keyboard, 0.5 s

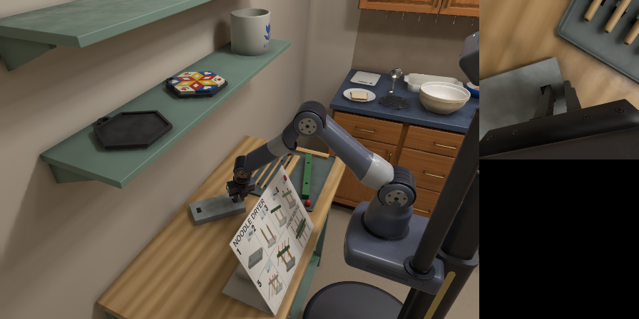R -24 984 1089, -10 96 25, 94 0 35, 21. Base. Camera 1865, -1 58 82, 100 2 0

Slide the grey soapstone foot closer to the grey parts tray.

> d20 s7 k1 e5 x9
